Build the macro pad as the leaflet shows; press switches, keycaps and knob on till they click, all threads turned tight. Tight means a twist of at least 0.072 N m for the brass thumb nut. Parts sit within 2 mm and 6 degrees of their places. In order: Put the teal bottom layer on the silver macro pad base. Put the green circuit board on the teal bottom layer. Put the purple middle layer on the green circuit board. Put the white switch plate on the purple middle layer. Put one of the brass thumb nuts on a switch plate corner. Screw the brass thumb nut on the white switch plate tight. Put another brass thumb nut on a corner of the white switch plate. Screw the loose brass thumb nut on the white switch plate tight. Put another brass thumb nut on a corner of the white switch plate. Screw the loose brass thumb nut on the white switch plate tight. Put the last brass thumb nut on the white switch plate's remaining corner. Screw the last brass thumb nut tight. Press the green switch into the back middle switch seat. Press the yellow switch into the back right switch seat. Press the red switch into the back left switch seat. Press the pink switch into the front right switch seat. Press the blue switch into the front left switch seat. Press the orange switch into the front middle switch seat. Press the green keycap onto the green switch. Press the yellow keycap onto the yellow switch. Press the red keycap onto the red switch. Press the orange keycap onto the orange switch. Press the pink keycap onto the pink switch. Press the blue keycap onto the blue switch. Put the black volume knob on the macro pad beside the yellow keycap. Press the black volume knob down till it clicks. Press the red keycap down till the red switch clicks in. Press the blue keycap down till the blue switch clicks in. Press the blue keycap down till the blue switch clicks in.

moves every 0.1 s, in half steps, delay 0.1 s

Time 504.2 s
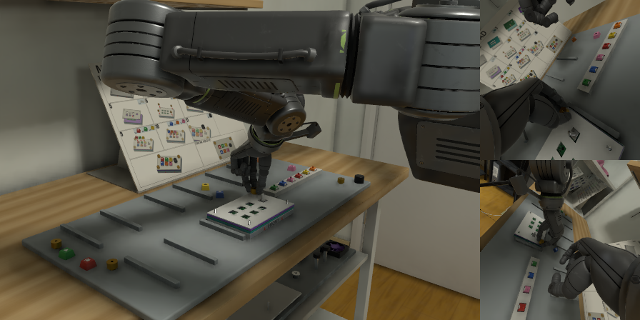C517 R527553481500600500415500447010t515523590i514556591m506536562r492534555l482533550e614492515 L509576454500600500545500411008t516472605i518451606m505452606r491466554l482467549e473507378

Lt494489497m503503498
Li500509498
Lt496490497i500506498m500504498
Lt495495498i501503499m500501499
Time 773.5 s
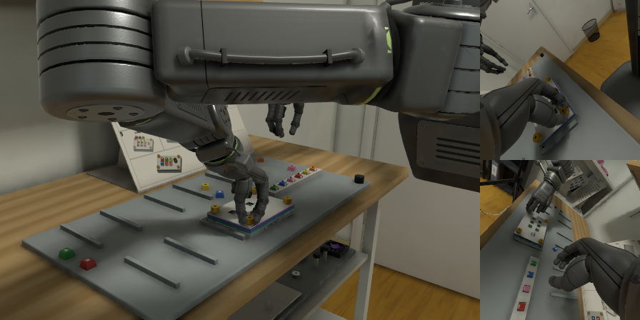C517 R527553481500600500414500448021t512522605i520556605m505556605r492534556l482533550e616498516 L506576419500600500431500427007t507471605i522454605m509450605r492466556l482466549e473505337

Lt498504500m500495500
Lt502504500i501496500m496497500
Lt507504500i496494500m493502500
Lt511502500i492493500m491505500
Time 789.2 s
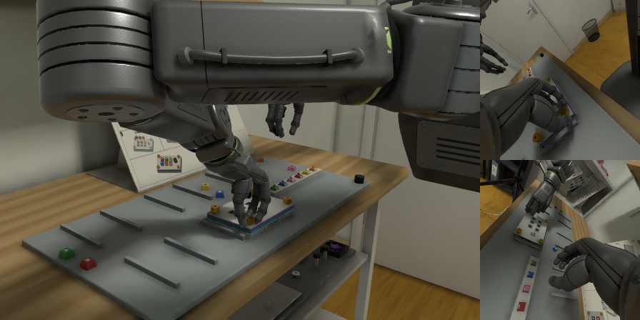C517 R527553481500600500414500448021t512522605i520556605m505556605r492534556l482533550e616498516 L506576419500600500431500427017t515478604i520446605m500450605r492466555l482467549e473505337

Lt499487497i498509498m503507498
Lt497491498m502503500
Li500507499m502501500
Lt496491497i501507498
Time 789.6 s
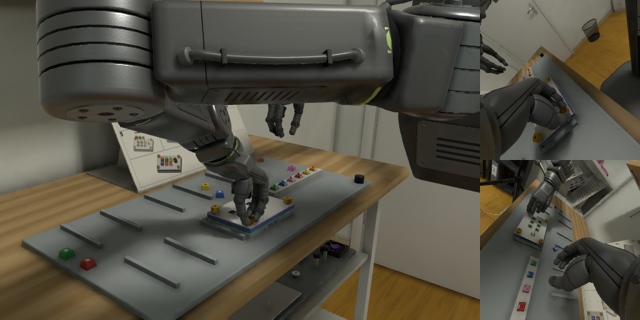C517 R527553481500600500414500448021t512522605i520556605m505556605r492534556l482533550e616498516 L506576419500600500431500427007t516472604i517450604m503455605r492466555l482467549e473505337

Li501507498m502501498
Lt497490497i501508498m502501498
Lt497489497m502501498
Li500508498m502502499
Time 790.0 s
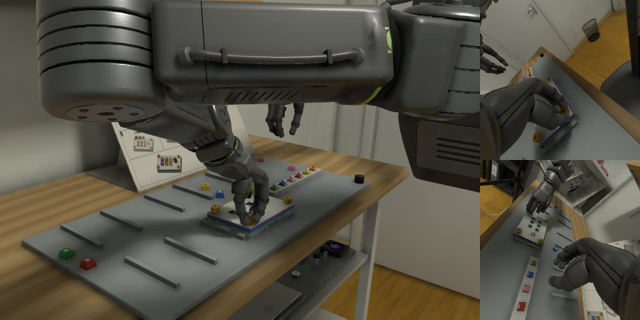C517 R527553481500600500414500448021t512522605i520556605m505556605r492534556l482533550e616498516 L506576419500600500431500427008t512473604i520452605m505452605r492466555l482467549e473505337

hold
Li499507498m501503499
Lt498502500i503499500m501497500
Lt497505500i504497500m499494500
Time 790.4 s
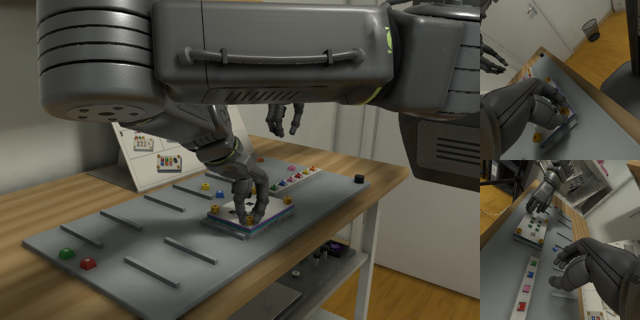C517 R527553481500600500415500448021t512522605i520556605m505556605r492534556l482533550e616498516 L506576419500600500431500427007t509472604i522454605m508451605r492466555l482467549e473505337

Lt498505500m498495500
Lt502505500i501495500m496498500
Lt506503500i497494500m494503500
Lt509502500i494494500m493505500
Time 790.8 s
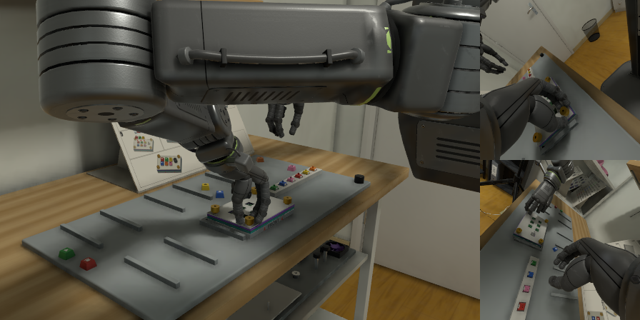C517 R527553481500600500415500448021t512522605i520556605m505556605r492534556l482533550e616498516 L506576419500600500431500427016t507477604i526451605m506445605r492466555l482467549e473505337

Lt507499500i494497500m495505500
Lt504495499i496502499m499505499
Lt501489499i497507499m503507499
Lt499487498i498509499m504508498
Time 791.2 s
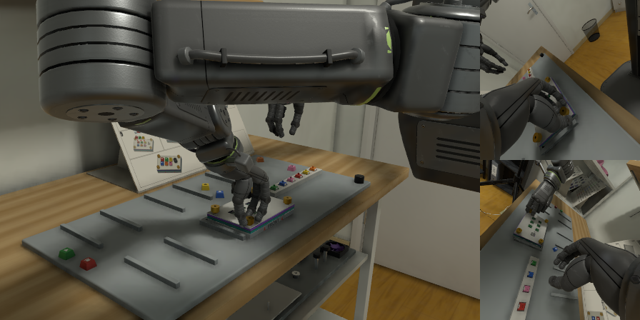C517 R527553481500600500414500448021t512522605i520556605m505556605r492534556l482533550e616498516 L506576419500600500431500427016t515477604i519447605m500451605r492466555l482467549e473505337

Lt497490498i498508498m503504499
Li499507498
Lt496491498i500507498m502501499
Lt497491497i501507498m502501499
